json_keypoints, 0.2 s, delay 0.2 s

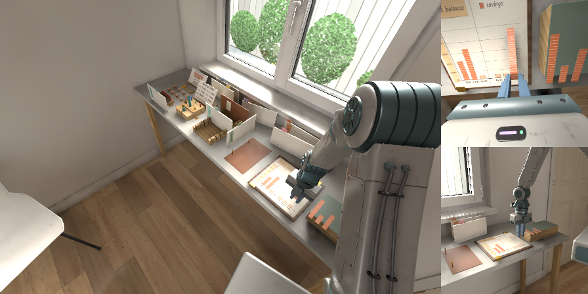R 465 146 827, 0 0 -100, -27 -96 0, 15. Base. Camera -10 192 1540, 57 36 -74, 53 -85 0
{"arm": {"points": [464.6, 145.2, 947.0, 469.6, 162.4, 827.0, 460.1, 129.0, 826.9]}, "base": [0.0, 0.0, 0.000]}

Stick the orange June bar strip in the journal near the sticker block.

{"arm": {"points": [449.5, 149.8, 910.4, 453.8, 165.5, 790.5, 445.2, 135.0, 790.4]}}
